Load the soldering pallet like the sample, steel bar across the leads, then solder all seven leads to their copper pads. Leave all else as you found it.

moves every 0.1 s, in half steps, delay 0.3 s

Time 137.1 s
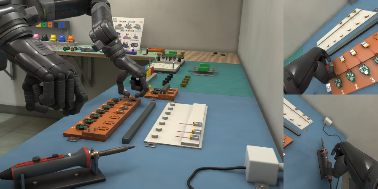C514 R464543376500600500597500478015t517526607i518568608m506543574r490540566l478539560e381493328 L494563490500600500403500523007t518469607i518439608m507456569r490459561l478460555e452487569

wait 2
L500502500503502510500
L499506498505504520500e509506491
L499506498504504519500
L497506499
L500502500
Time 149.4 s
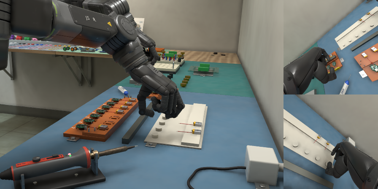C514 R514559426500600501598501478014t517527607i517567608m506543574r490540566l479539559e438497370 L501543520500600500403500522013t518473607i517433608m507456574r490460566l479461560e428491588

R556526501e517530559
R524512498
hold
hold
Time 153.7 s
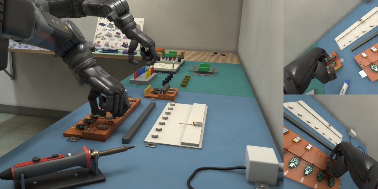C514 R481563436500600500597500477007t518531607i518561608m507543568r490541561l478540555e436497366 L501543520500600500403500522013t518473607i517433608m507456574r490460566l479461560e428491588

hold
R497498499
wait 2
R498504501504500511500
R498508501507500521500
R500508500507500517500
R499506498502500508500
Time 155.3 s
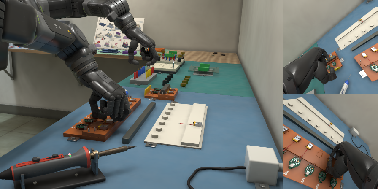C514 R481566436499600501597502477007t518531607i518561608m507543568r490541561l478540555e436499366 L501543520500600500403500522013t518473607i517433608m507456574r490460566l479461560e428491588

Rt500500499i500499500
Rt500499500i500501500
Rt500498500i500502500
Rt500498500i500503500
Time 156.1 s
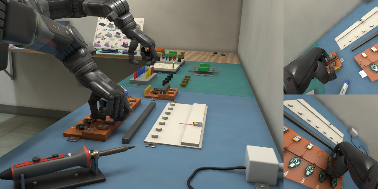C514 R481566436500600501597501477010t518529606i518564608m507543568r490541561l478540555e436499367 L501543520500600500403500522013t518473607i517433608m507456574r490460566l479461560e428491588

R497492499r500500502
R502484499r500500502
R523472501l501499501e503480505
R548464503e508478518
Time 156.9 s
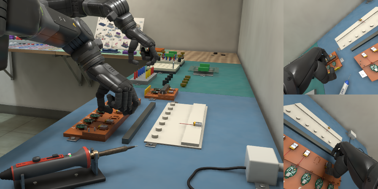C514 R487560437499600501597501476013t518527607i518567608m507543574r490540566l479539559e437496368 L501542520500600500403500522013t518473607i517433608m507456574r490460566l479461560e428491588

R605500508e525516561
R607504507501502497500e526520570
R603510509e524526580
R602516507499502498500
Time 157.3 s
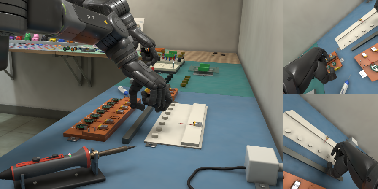C514 R509559438499600500597501475013t518527607i518567608m507543574r490540566l479539559e441496377 L501543520500600500403500522013t518473607i517433608m507456574r490460566l479461560e428491588

R591522506e517546596
R572528506e509550594
R540522503e503534563
hold
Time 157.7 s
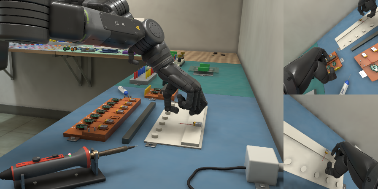C514 R531561440499600500597501474013t518527607i518567608m507543574r490540566l479539559e446501393 L501542520500600500403500522013t518473607i517433608m507456574r490460566l479461560e428491588

hold
hold
hold
hold
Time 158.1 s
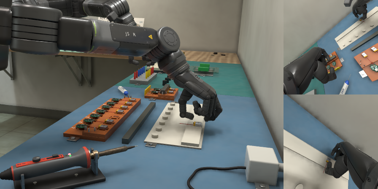C514 R538565441500600500597500474013t518527607i518567608m507543574r490540566l479539559e447507405 L501543520500600500403500522013t518473607i517433608m507456574r490460566l479461560e428491588

hold
R497498499
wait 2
R497504499500502500500
R497510499
R497512499500502500500
R497508499
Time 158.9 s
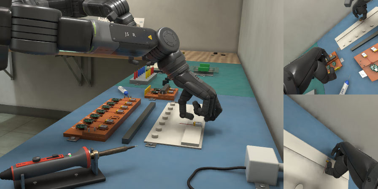C514 R538565441500600500597500474013t518527607i518567608m507543574r490540566l479539559e447507405 L501543520500600500403500522013t518473607i517433608m507456574r490460566l479461560e428491588

hold
hold
hold
Rt500505500i500494500
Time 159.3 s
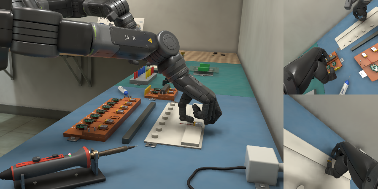C514 R538568441500600500596500473013t518527607i518567608m507543574r490540566l479539559e447509406 L501543520500600500403500522013t518473607i517433608m507456574r490460566l479461560e428491588

hold
Ri500494500
Rt500502500i501494500
Rt500499499i501498498r500500499
Ri500498498m500500498r500500497l500500498
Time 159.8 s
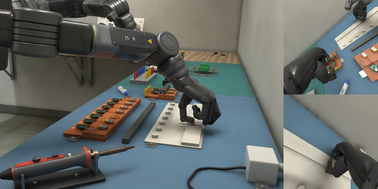C514 R538568441500600500596500473008t518530607i518563608m507543574r490540566l479539559e447509406 L501542520500600500403500522013t518473607i517433608m507456574r490460566l479461560e428491588

R497496499t500501498i500499498m500500497
R497490499t500503499i500497500m500500497r500500497l500500497
R486478499m500500497
R464464502r499501498l500501498e497492454
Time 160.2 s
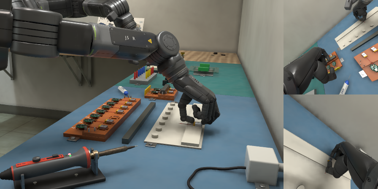C514 R538568441500600500596500473008t517529606i518561608m507543573r490540565l479539559e447509406 L501542520500600500403500522013t518473607i517433608m507456574r490460566l479461560e428491588

R438460505i501496498
R414466507502498499500m500500499
R401476507
R393486510501498502500e484486435
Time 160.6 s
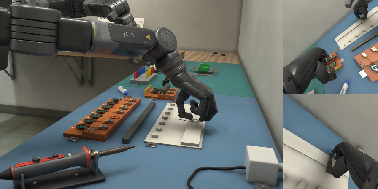C514 R535564441500600499596500473007t518531607i518561609m507543569r490540562l479540556e447507402 L501543520500600500403500522013t518473607i517433608m507456574r490460566l479461560e428491588

R392492512499496503500e487488448
R391496511e486492455
R393502510e488500466
R395504509501498502500e488500470
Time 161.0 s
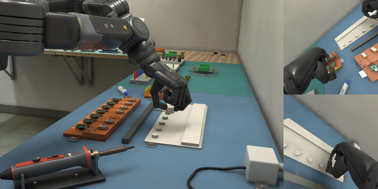C514 R517559443501600500596499474007t518531607i518561609m507543568r490541561l478540555e444505386 L501542520500600500403500522013t518473607i517433608m507456574r490460566l479461560e428491588

R399514508
R413522508499498503500
R439520506
R470512503
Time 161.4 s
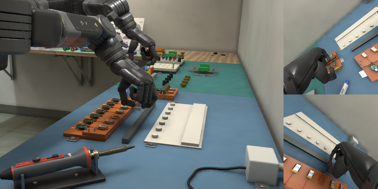C514 R496559445501600500597499475007t518531607i518561609m507543568r490541561l478540555e441504377 L501542520500600500403500522013t518473607i517433608m507456574r490460566l479461560e428491588

hold
hold
hold
hold
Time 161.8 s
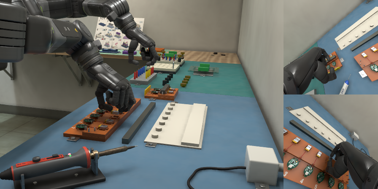C514 R483563446500600500597500476007t518531607i518561609m507543568r490541561l478540555e440507375 L501543520500600500403500522013t518473607i517433608m507456574r490460566l479461560e428491588

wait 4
R497502499507498508500
R499506498512496516500
R498508497511496515500
R499504498
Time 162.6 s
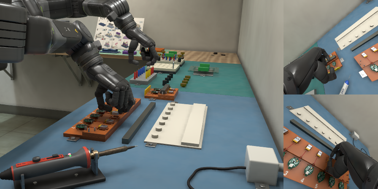C514 R483563447500600500597500476007t518531607i518561609m507543568r490541561l478540555e440507375 L501542520500600500403500522013t518473607i517433608m507456574r490460566l479461560e428491588

R499502498
R502500499499502498500
R497500499498500488500
R495502498495500480500
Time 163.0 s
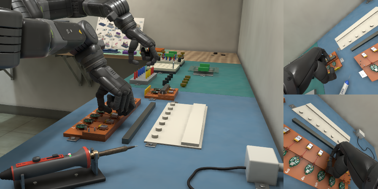C514 R483565447491599505597510479007t518531607i518561609m507543568r490541561l478540555e439508373 L501543520500600500403500522013t518473607i517433608m507456574r490460566l479461560e428491588

R495500498497500483500e501496502
R497498499
hold
hold
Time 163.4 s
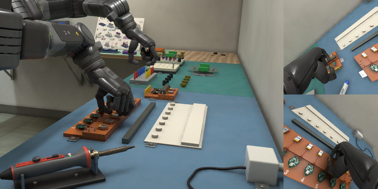C514 R483565447498600504598502478007t518531607i518561609m507543568r490541561l478540555e439509373 L501543520500600500403500522013t518473607i517433608m507456574r490460566l479461560e428491588

Rt500501499i500498499 Lt499503500i500497500
Rt500501500i500499500
Rt500499500i500501500
Rt500498500i500502500
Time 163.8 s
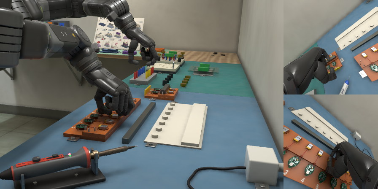C514 R483565447502600503598499478007t518531607i518561609m507543568r490541561l478540555e439508373 L501543520500600500403500522013t518473607i517433608m507456574r490460566l479461560e428491588

Rt500497500i500503500
Rt499496500i499506499m500500503r500500502l500500502
Rt499498500i499504499m500500504r500499503l500499503
Rm500500504
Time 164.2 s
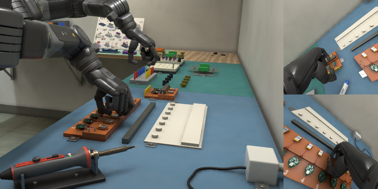C514 R483565447502600503598499478008t518530607i518562609m507543568r490541561l478540555e439508373 L501543520500600500403500522018t517476607i517430608m507456574r490460566l479461560e428491588

Rm500500503r500500502l501499502
Rr500500502
R499494498l501500501 L488502484500514500500
R499488498 L474508453500542500500
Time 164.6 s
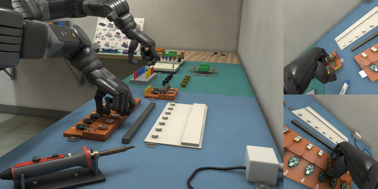C514 R483565447502600503598499478014t517527607i517567608m507543572r490540564l478539558e439508373 L501543520500600500403500522018t517476607i517430608m507456574r490460566l479461560e428491588

R496474489 L459516427500566500500
R491458471 L452520415500580500500e520492487
R486450446498500501500 L449524409500584500500e532488480
R480448419 L447526406499588498500e544488468
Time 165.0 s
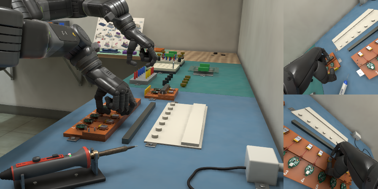C514 R484565447502600503598499478014t517527607i517567608m507543574r490540566l479539559e439508373 L499544517500600500406500534018t517476607i517430608m507456574r490460566l479461560e428491588

R475454402498500501500 L448532408498586501500e555492460
R473462391 L448534408498588501500e566496447
R472468389498500501500 L450538407498586501500
R472470389 L450542411500584500500
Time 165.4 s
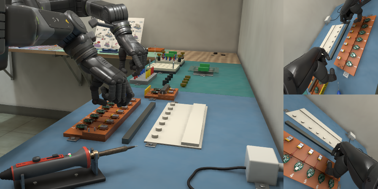C514 R481556437501600503598499478013t517527607i517567608m507543574r490540566l479539559e435503364 L489549499500600501440500580018t517476607i517430608m507456574r490460566l479461560e435489584

R472472389498500501500 L457548423499572498500
R472476389e404486430 L465552442497556499500
R471478388498500501500 L478542464498534501500
R472478389 L489522485500516500500
